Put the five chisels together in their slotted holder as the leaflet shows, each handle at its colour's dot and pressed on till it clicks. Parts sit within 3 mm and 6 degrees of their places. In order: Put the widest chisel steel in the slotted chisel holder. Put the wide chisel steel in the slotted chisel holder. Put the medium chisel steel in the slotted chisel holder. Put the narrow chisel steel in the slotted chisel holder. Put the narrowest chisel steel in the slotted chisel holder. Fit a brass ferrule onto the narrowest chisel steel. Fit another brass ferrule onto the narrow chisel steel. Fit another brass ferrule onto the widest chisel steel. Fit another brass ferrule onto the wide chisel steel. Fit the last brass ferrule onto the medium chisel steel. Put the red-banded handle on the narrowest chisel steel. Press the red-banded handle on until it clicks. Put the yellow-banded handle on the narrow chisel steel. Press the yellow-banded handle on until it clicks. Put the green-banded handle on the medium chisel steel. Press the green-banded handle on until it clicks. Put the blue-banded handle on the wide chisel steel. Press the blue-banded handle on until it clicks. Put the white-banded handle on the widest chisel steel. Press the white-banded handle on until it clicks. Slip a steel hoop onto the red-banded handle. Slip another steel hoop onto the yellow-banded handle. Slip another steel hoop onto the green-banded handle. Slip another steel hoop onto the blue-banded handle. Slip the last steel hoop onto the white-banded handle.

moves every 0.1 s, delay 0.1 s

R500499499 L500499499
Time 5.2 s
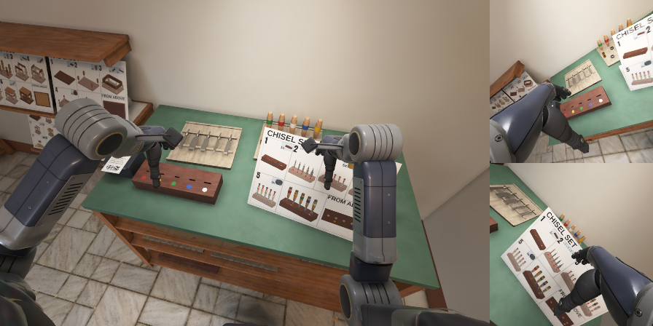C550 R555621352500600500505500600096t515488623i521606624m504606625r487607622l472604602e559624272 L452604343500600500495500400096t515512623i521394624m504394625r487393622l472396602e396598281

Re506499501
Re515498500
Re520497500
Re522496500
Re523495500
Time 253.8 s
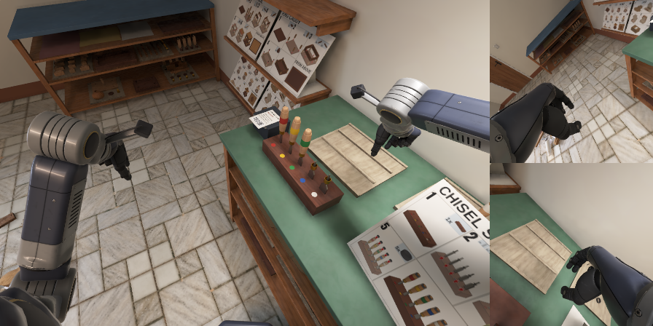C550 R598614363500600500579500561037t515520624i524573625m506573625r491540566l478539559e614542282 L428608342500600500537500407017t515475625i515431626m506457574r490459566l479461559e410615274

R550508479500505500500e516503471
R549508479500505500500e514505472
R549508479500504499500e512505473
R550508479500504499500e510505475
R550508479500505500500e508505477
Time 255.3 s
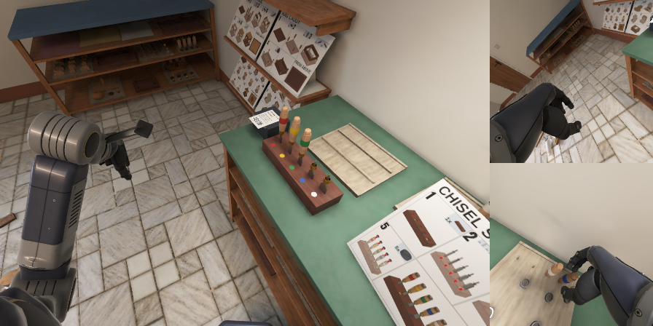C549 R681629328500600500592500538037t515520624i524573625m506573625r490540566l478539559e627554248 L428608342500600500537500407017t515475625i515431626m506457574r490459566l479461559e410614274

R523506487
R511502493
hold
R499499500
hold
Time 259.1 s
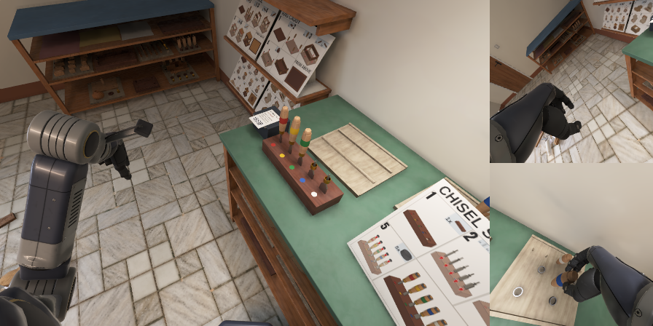C549 R664624332483598494594518529019t515529624i524563625m505563625r490540558l479541552e627550252 L428608342500600500537500407017t515475625i515431626m506457574r490459566l479461559e410614274

R452485515497503505500r499502499l500501500
R451486516498504504500
R451487516498504503500e493491520
R452487515498503502500e491488523
R452487515498503502500e490491524
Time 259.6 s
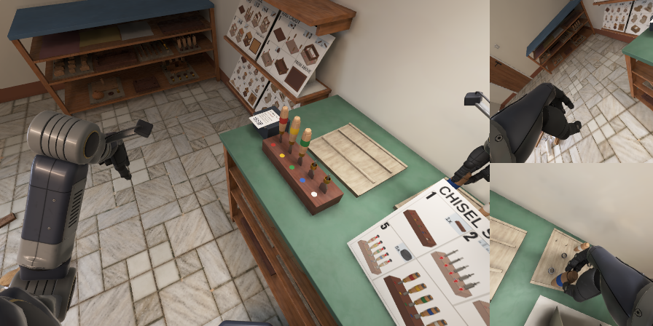C549 R637617341474596491594527521019t515529624i524563625m505563625r490542556l478542551e624544261 L428608342500600500537500407017t515475625i515431626m506457574r490459566l479461559e410614274

R451489516499503501500e490500526
R451489517499503499500e489505527
R451489516499504498500e486502529
R451490516500504498500e482497532
R450490517501503497500e479495532
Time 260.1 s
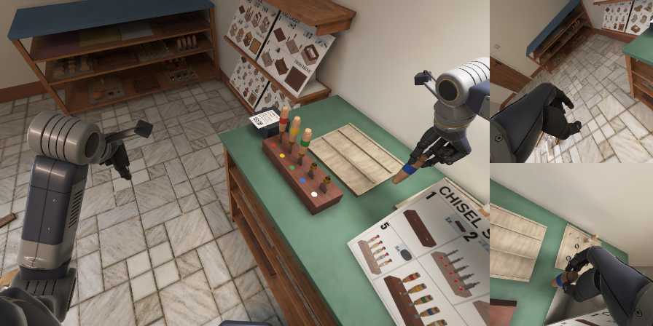C550 R611610350474596491595527515019t515529624i524563625m505563625r490542556l478542551e618542275 L428608342500600500537500407017t515475625i515431626m506457574r490459566l479461559e410614274

R450491517501503496500e474492534
R450492516501503495500e469491535
R451493516501503494500e466495535
R450495516502504493500e463499534
R449497515502504492500e458502534
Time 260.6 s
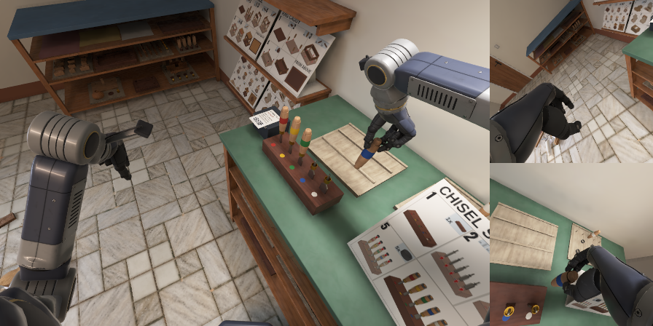C550 R584606360482598494598518509019t515529624i524563625m505563625r490542556l478542551e604538293 L428608342500600500537500407017t515475625i515431626m506457574r490459566l479461559e410614274

R450499514502503491500e455504531
R453501513503503491500e453506528
R462503509503502493500
R474503504502501495500
R488502501501501497500
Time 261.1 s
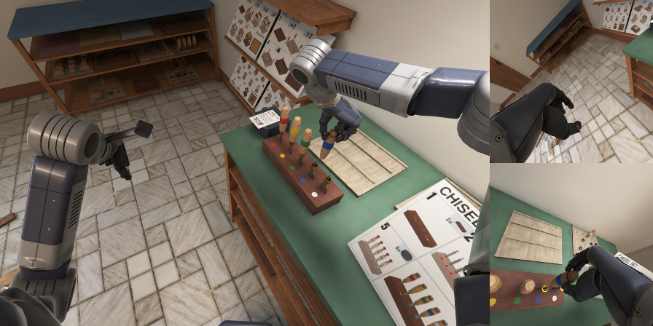C550 R559607368498600499600503503019t515529624i524563625m505563625r490542556l478542551e582540308 L429608342500600500537500407017t515475625i515431626m506457574r490459566l479461559e410614273

hold
hold
hold
hold
hold
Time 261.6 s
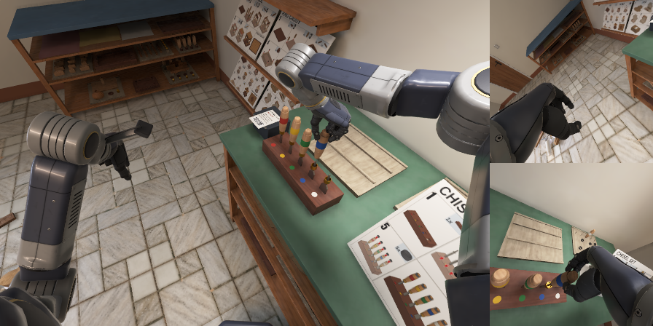C550 R556607369500600500600500502019t515529624i524563625m505563625r490542556l478542551e578541310 L428608342500600500537500407017t515475625i515431626m506457574r490459566l479461559e410614273

R501499499
R502499499
Rt501517495i499490497m501492497r500501500
hold
hold
R500501498
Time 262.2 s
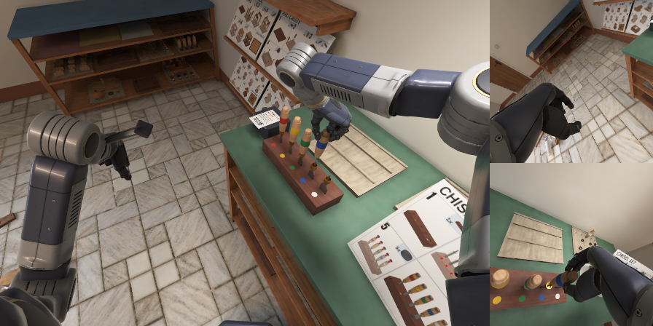C550 R556607369500600500600500502019t514529624i524563625m507563625r490543556l478542551e578541310 L428608342500600500537500407017t515475625i515431626m506457574r490459566l479461559e410614273

R500503498500500501500
R501504498
R501504498
R500505498
R500505499
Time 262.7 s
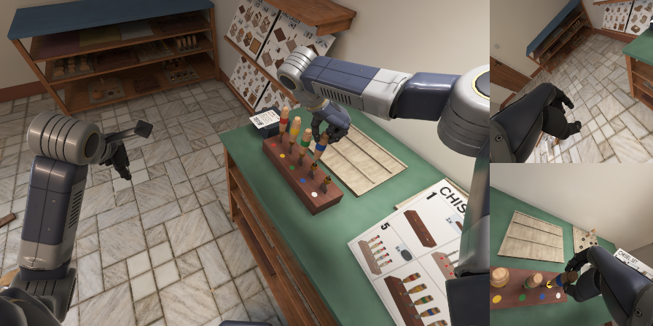C550 R556609369499600499600501502019t514529624i524563625m507563625r490543556l478542551e578542310 L428608342500600500537500407017t515475625i515431626m506457574r490459566l479461559e410614273

R500505499
R501505499
R501505498
R500499499t503517495
R500499499
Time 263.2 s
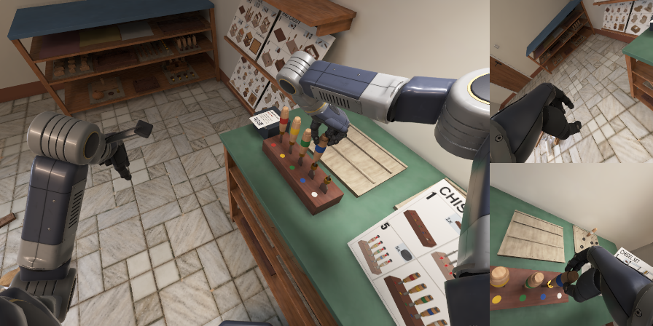C549 R556611369500600500600500502019t514529624i524563625m507563625r490543556l478542551e579544310 L428608342500600500537500407017t515475625i515431626m506457574r490459566l479461559e410615274

hold
hold
hold
hold
R501494499
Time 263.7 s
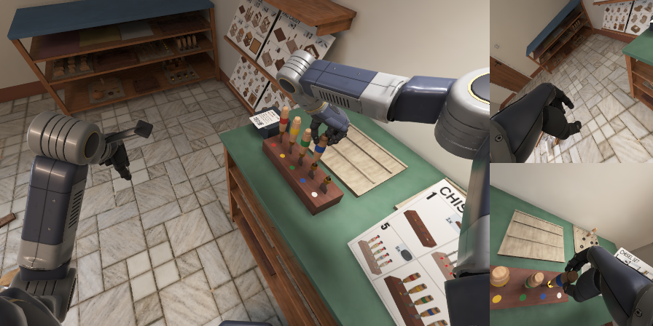C550 R556611369499600499600501502019t514529624i524563625m507563625r490543556l478542551e579544310 L428608342500600500537500407017t515475625i515431626m506457574r490459566l479461559e410614274

R501490499
R500492498
R500497498t504517495
hold
hold
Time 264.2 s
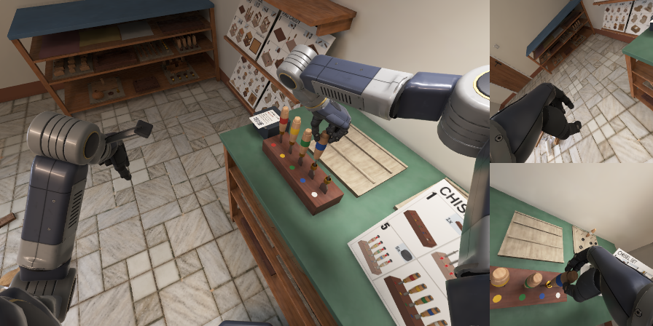C550 R556608369499600499600501502019t515529624i525563625m507563625r490543556l478542551e579543310 L428608342500600500537500407017t515475625i515431626m506457574r490459566l479461559e410614273

hold
R501501499500500499500
R501502498499500499500
R501503498
R501504499
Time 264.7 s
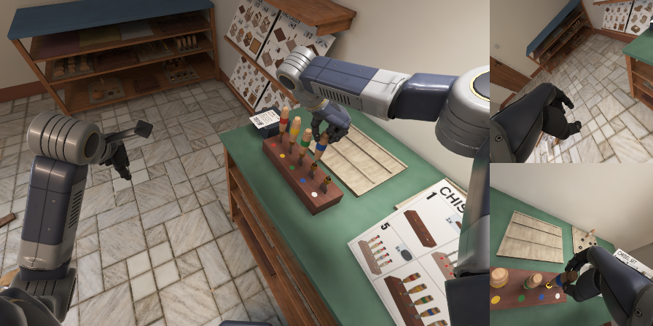C550 R556609369500600499600500502019t516529624i525563625m507563625r490543556l478542551e578543310 L428608342500600500537500407017t515475625i515431626m506457574r490459566l479461559e410614273

R501504499
R500504499
R500504498
R500504498
R500504499
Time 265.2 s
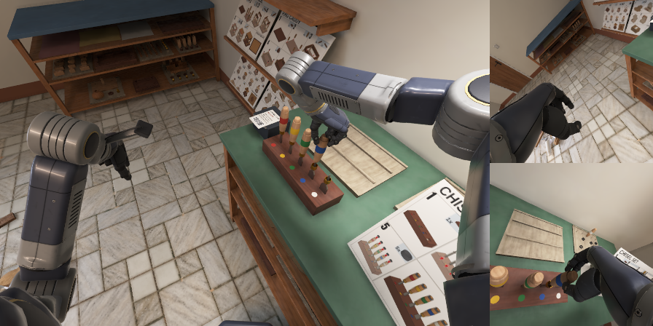C550 R556612369500600498600500502019t516529624i525563625m507563625r490543556l478542551e578544310 L428608342500600500537500407017t515475625i515431626m506457574r490459566l479461559e410614273

R500504499
hold
R501500499
hold
hold
R501505499
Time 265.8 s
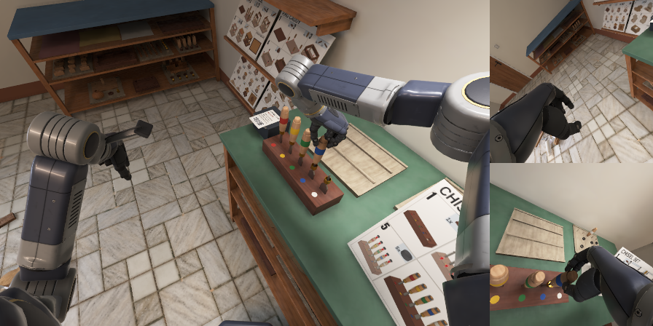C550 R557613369500600498600500502019t516529624i525563625m507563625r490543556l478542551e578546310 L428608342500600500537500407017t515475625i515431626m506457574r490459566l479461559e410614273

R501511499t502513497i498492498m499494498
R501512499t501504499i499497499m500498499
R500510499t500499500i500501500m500501500
R500506499t500498500i500502500m501502500
Rt500497500i500503500m500504500
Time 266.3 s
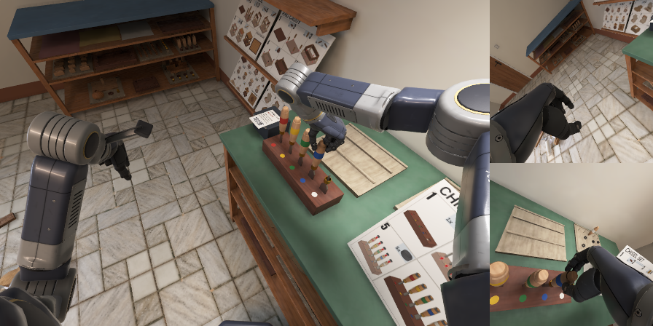C550 R557618369500600498600500502021t516527624i524564625m507563625r490543556l478542551e578549311 L428608342500600500537500407017t515475625i515431626m506457574r490459566l479461559e410614273

Rt500497500i500504500m500504500
R501498499m500504500e497497501
R501490499t500499500i500503500r500500503l500500503e498492500
R500481499t500505500i499495500m500495500r500497510l501497508
R500478498501500500500t500512500i499488500m499488500l501497508
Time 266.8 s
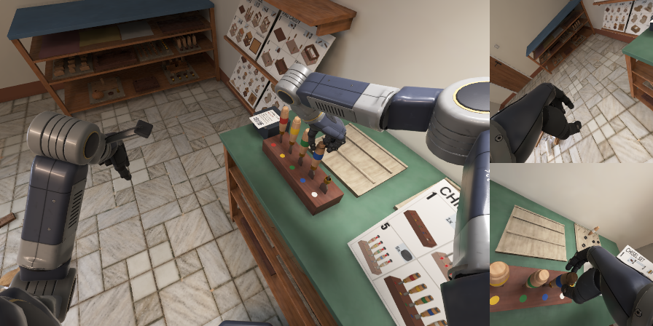C550 R557617369500600498600500502030t515524624i524569626m507569625r490543557l478542552e578547311 L428608342500600500537500407017t515475625i515431626m506457574r490459566l479461559e410614273

R500481498502500500500t500512500
R500489499t500504499i500497499m500498499r500500501l500500501
Rt500501500i500498500m500498500
R501499499t500502499i500497499m500498499
Rt501510497i499493498m500494498r500500498l500500498
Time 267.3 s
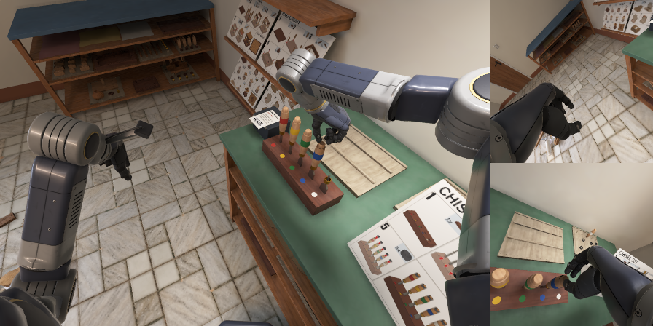C550 R556610369500600500600500502010t515534624i524559625m506559625r490540566l479539559e579544310 L428608342500600500537500407017t515475625i515431626m506457574r490459566l479461559e410615273

R501502499t500501500i500499500m500499500r500500501l501500500
R500506499t500501500i500499500m500499500r500500501
R500507498t500505498i499497499m500497499r500501498l500500499
R500507498t500498501i500501500m500501501r500500501l500500501
R500510499t500502499i500499500m500499500r500500499l500500499
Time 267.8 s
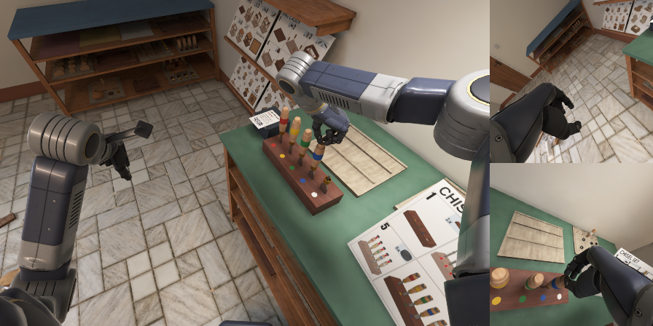C549 R557611369500600500600500502001t516538623i523553624m506554624r490540565l479539559e579544310 L428608342500600500537500407017t515475625i515431626m506457574r490459566l479461559e410615273

R500512499t500502500r500500498l500501498
Rl501500497
R501511499r500500497l500500498
Rl500501498
hold
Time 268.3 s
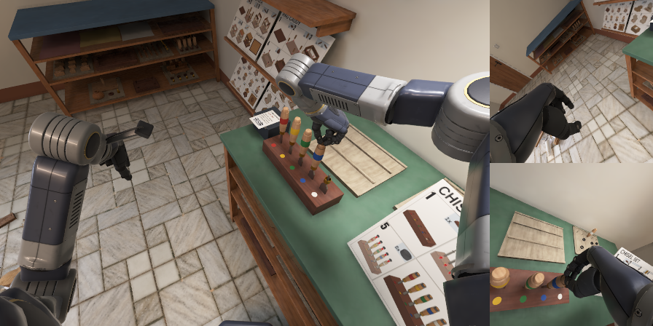C549 R557612370501600501600499502000t515539623i523553624m506553623r490540562l479539556e579545311 L429608342500600500537500407017t515475625i515431626m506457574r490459566l479461559e411615274

Rr500501498
R500509498l500500499
R500499498r500501498e499496499
R502490497i500500499m500502502l500500499e501492498
R508485496500499500500t500495501i500505501m500507502r500500501l501500501e506489496
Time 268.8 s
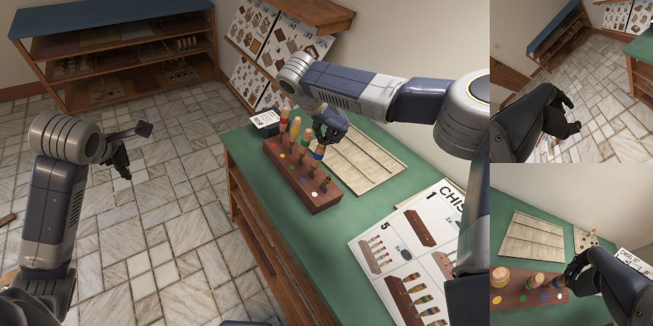C550 R557611369500600500600500502000t515541623i523553624m506553623r490541559l478540554e578544310 L428608342500600500537500407017t515475625i515431626m506457574r490459566l479461559e410614274

R516486494500497501500t500485502i501515502m500514502l501498503
R531494490500494501500t500481502i500517501m500518501r500497504l500499503
R544501487499493502500t500485501i500514500r500498504
R550506487499492502500t500492500l500500502e540496475
R551507487500491502500e538495472
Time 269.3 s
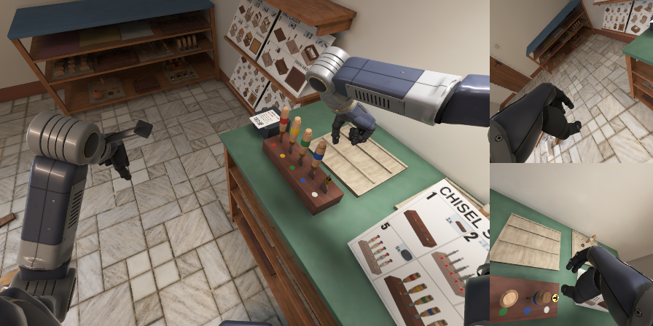C550 R572607365498600499599502511035t515522625i524571625m506572625r490539564l478539557e591540303 L428608342500600500537500407017t515475625i515431626m506457574r490459566l479461559e410614274

R551508487500492501500r500501501l501500502e536497470
R550508486500492501500r500501501e532500470
R549509486500492501500r500501501e532509468
R550509487500493501500e530515468
R550509487500493501500r500500501e526511467
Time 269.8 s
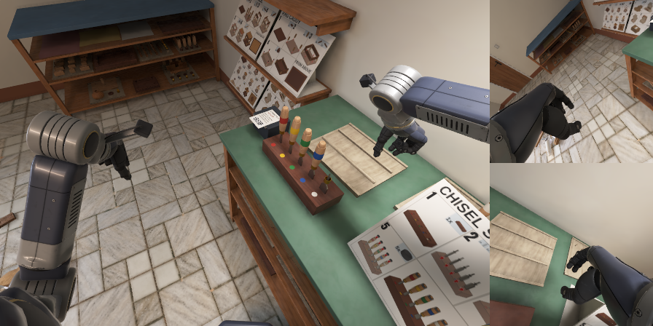C550 R599612358496600498596505527038t515520624i524573625m506573625r490540566l479539559e610539286 L428608342500600500537500407017t515475625i515431626m506457574r490459566l479461559e410614274

R550509487500493501500e521507468
R550509487501493500500e517505470
R549509487501493499500e515507471
R549510487501493500500e512508475
R549510487501494500500
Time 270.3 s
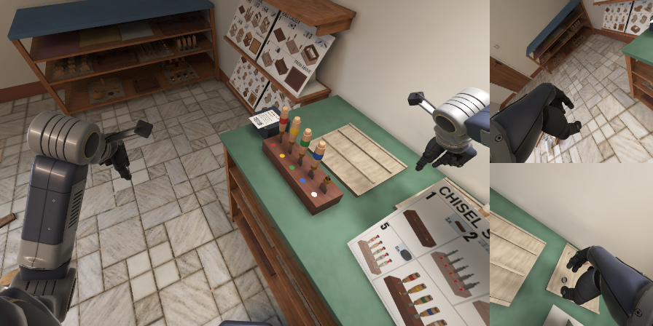C549 R627618351495600498591505540038t515520624i524573625m506573625r490540566l479539559e622544268 L428608342500600500537500407017t515475625i515431626m506457574r490459566l479461559e410615274

R549510487501494499500
R549510487501494499500e507512480
R549510487501495499500e505511484
R548511487501495499500e504514488
R548511487501494498500e503515490
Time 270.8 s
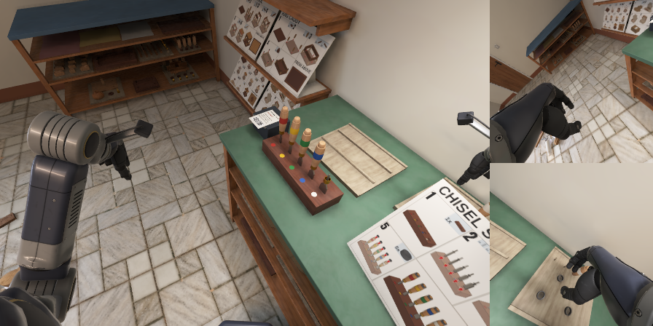C549 R654624345496600498586504550038t515520624i524573625m506573625r490540566l479539559e626550256 L428608342500600500537500407017t515475625i515431626m506457574r490459566l479461559e410614274

R548511487501494498500e502517493
R547511486501495498500e501517497
R544510487501496498500
R534508490501497498500
R521506493501498498500
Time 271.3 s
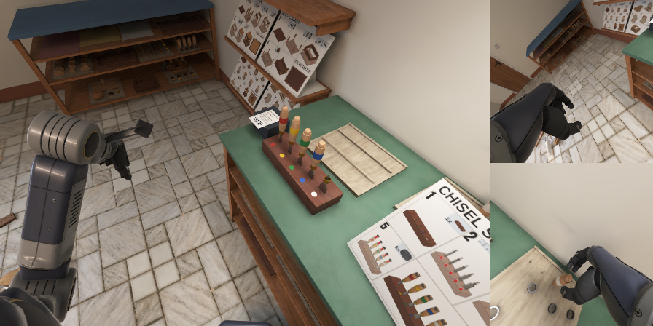C549 R680631338499600499582502558038t515520624i524573625m506573625r490540566l479539559e627559253 L428608342500600500537500407017t515475625i515431626m506457574r490459566l479461559e409614274

R509502496
hold
hold
hold
hold
hold
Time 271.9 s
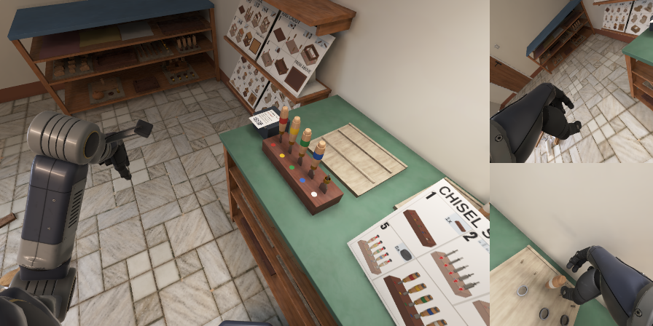C549 R684632336500600500581500559038t515520624i524573625m506573625r490540566l479539559e626562253 L428608342500600500537500407017t515475625i515431626m506457574r490459566l479461559e409614274

hold
R498498499
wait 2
R499500499
R499506499
R499513500
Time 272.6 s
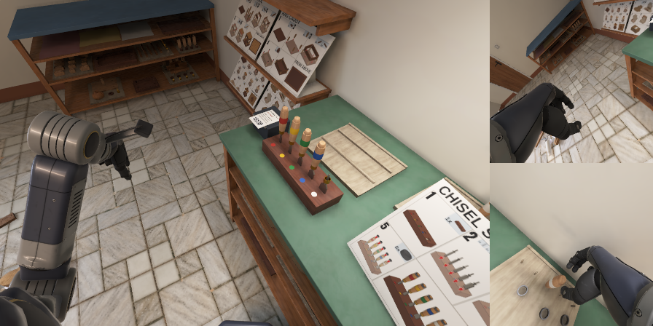C549 R684632336500600500581500559038t515520624i524573625m506573625r490540566l479539559e627562253 L428608342500600500537500407017t515475625i515431626m506457574r490459566l479461559e409614274

R499518500
R499520499t500505500i500495500m500496500
R499518498m500495500
R499513499t500505500i500495500m500495500e498506506
R499506499t500505500i500495500m500495500
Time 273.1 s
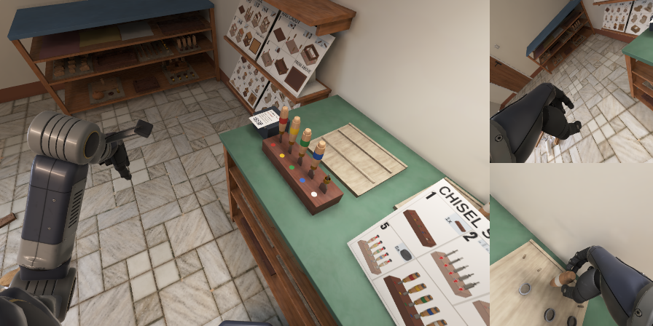C549 R684642336500600500581500559030t515524624i524569626m506569625r490540566l479539559e625568255 L428608342500600500537500407017t515475625i515431626m506457574r490459566l479461559e409614274

Rt500504500i500495500m500495500
R499499499t500505500i500494500m500495500
Rt500499500i500499500m500495500
Rm500495500
Rt500507498i499496499m500498499r500500499
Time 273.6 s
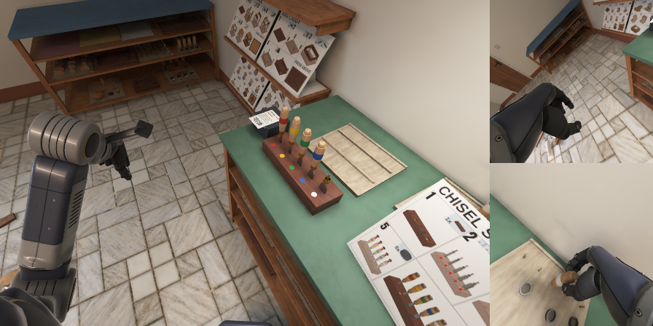C549 R684644337500600500581500559023t515526625i524565626m506563626r490540566l479539559e625568256 L428608342500600500537500407017t515475625i515431626m506457574r490459566l479461559e410615274

Rt501516496i499492498m500497498r500500497l500500498
R499497499t501515496i499493498
R499487499t501514497i499492498m500495498r500500497l501500497
R498477499t501514496m500494497r500500497
R494474499r500500497l501500498
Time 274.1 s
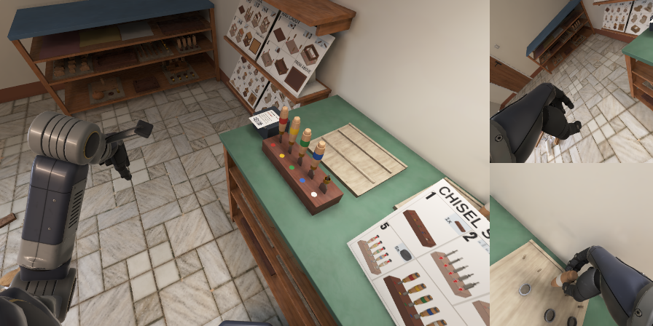C550 R684640336500600500581500559020t515529624i524564626m506563625r490540563l479539557e625567255 L428608342500600500537500407017t515475625i515431626m506457574r490459566l479461559e409614274

R487477501500499500500t502515496i499491497r500500497l500500498
R473480504499499501500r500500497l500500498e502480493
R458483506498499501500l500500498e502477495
R450485507498498501500t502517495i498491497m499493497r500501498l500501498e501480497
R448486507t502519495i498490497m499492497l500501498e500482498
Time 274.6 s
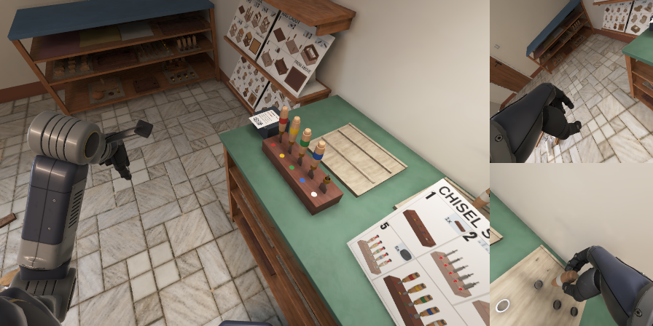C549 R670630339499600498580502560019t515529624i525563626m506563625r491540559l479540553e627558251 L428608342500600500537500407017t515475625i515431626m506457574r490459566l479461559e409615274

R447486507499499501500t502519494r499501498e499483503
R447486507498499501500i498489497r499501499l500501499e498485506
R447486508499498501500l500501499e497485511
R448487508499498501500
R448487507r500502499
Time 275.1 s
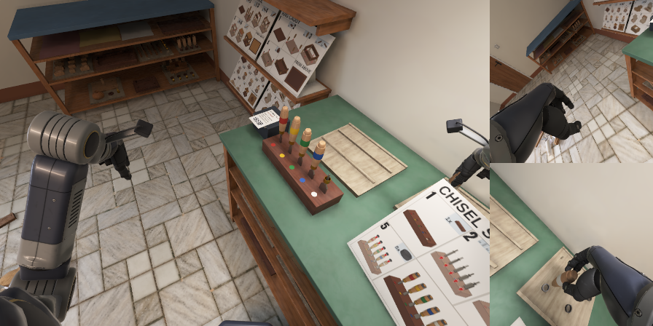C549 R642622344499600497578503562019t515529624i524563626m506563625r490541557l478541551e627548252 L428608342500600500537500407017t515475625i515431626m506457574r490459566l479461559e410614274

R447486507e495490517
R448486507500499500500e494489519
R448487507500498500500e492490523
R448487507e491492524
R447487507500499501500e491502526
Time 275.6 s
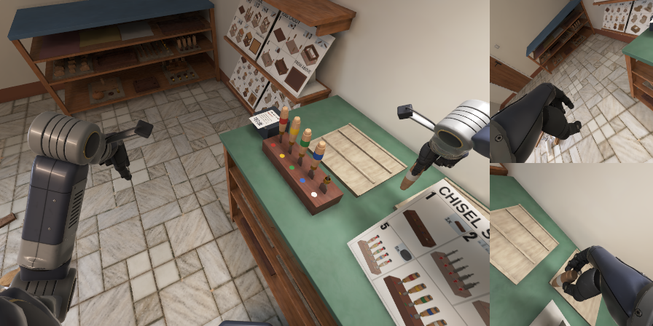C549 R613616348499600496577503564019t515529624i524563626m506563625r490543556l478541551e624542261 L428608342500600500537500407017t515475625i515431626m506457574r490459566l479461559e410614274

R447488507500499500500e492509526
R448488507501499500500e488506530
R448488507501499500500e483499533
R447489506501499500500e479495534
R448491505502499499500e476495534
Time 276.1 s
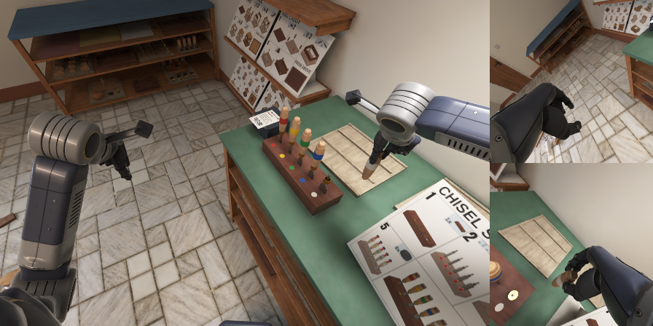C549 R584609353499600498576502565019t515529624i524563626m506563625r490543556l478541551e618543276 L428608342500600500537500407017t515475625i515431626m506457574r490459566l479461559e410615274

R451492504e476499532
R461496503501499500500e480501525
R473501501
R487501499
hold
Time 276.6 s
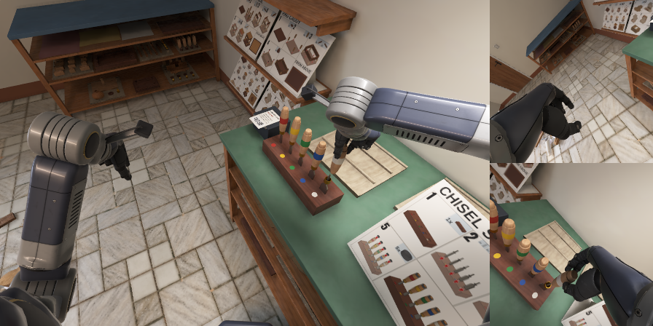C550 R564607355500600500575500566019t515529624i524563626m506563625r490543556l478541551e607542291 L428608342500600500537500407017t515475625i515431626m506457574r490459566l479461559e410615273

hold
hold
hold
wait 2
R501500499i498488496
hold
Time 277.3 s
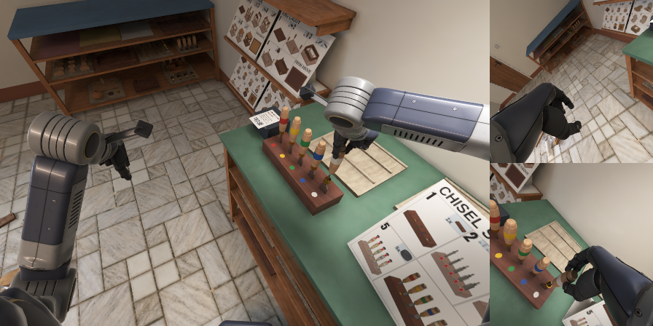C550 R563607355500600500575500566019t515529624i524563626m506563625r490543556l478541551e606542291 L428608342500600500537500407017t515475625i515431626m506457574r490459566l479461559e410615273

hold
hold
R500500499501500500500
R500501499502500500500
R501501499
R501501499502500501500
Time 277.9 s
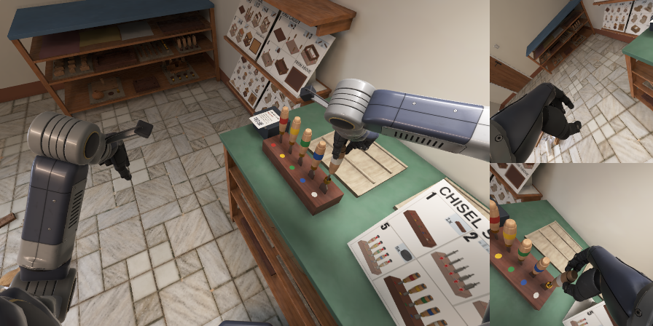C550 R564608355500600501575500566019t515529624i524563626m506563625r490543556l478541551e607543291 L428608342500600500537500407017t515475625i515431626m506457574r490459566l479461559e410615273

R501502499
R501504499
R500505499
R500505499
R500505499
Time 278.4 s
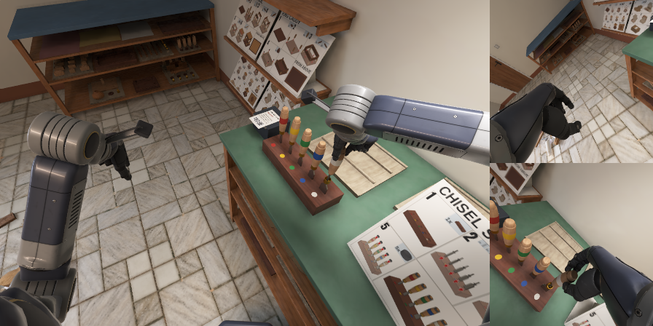C550 R564610355499600503575499566019t515529624i524563626m506563625r490543556l478541551e607544291 L428608342500600500537500407017t515475625i515431626m506457574r490459566l479461559e410615273

R500504499
R500504499
R500505498
R500504498
R500501499
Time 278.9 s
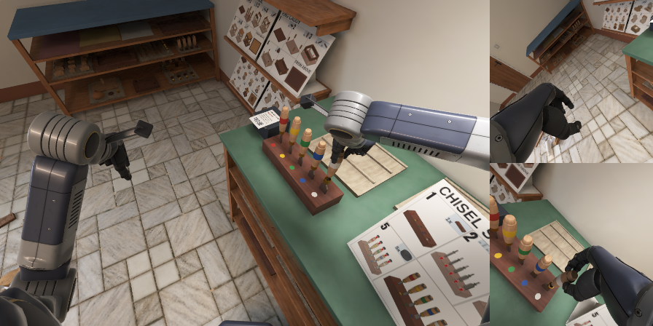C550 R564613355499600503575499566019t515529624i524563626m506563625r490543556l478541551e607546291 L428608342500600500537500407017t515475625i515431626m506457574r490459566l479461559e410615273

hold
hold
R499505499
R499511498t502514496i498490497m500494498e499503502
R499512498t500505499i499497499m500498499
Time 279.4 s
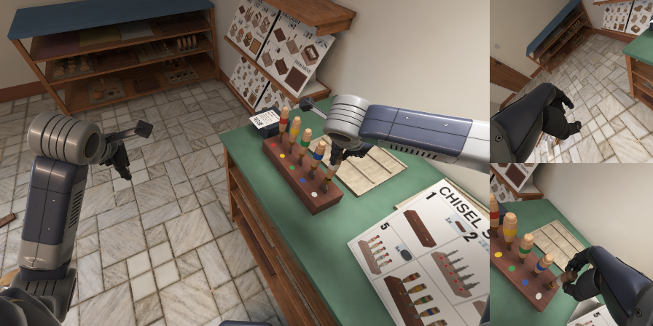C549 R564615355499600503575499566019t515529624i524563626m506563625r490543556l478541551e607547291 L428608342500600500537500407017t515475625i515431626m506457574r490459566l479461559e410615274

R499509499t500499500i500501500m500501500
R499506499t500498500i500502500m500502500
Rt500497500i500503500m500503500
Rt500496500i500504500m500504500
R501498499t500497500i500504500m500504500r500500503l500500503
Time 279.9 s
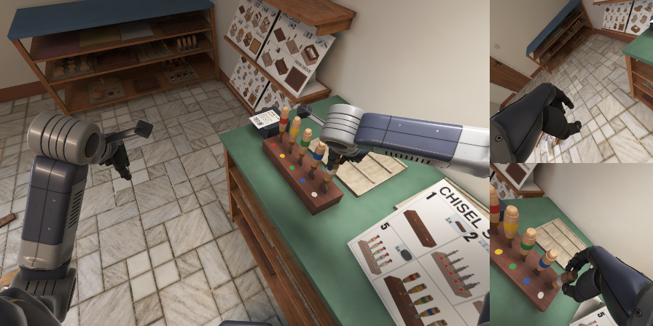C550 R563619355499600503575499566025t515526624i524566626m506565625r490543556l478541551e607548292 L428608342500600500537500407017t515475625i515431626m506457574r490459566l479461559e410614274

R500490499t500499500r500499504l500499503
R500481499499500499500t500506500i500493500m501496500r500497509l501498508
R500478499498500499500t500511500i500489500m501491500
R499480500498500499500t501507499i499496499m500497499r500499504e497489501
R500489500t500502500i499495499m500498500r500500502e497491501
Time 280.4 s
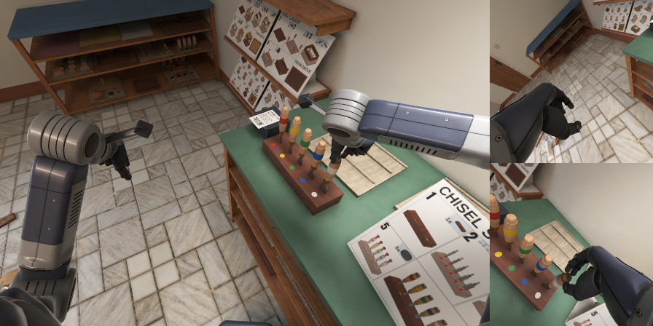C550 R563611355500600501575500566016t515531625i524561626m507562625r490540565l479539559e607545292 L428608342500600500537500407017t515475625i515431626m506457574r490459566l479461559e410614274

R500496499t500504500i500496500m500495500
Rt500503500m500496500
Rt500504500m500495500
R501503499t500506498i499496499m500497499r500500499l500500499
R501506499t500502500i500500499m500499500r500501500l500499500
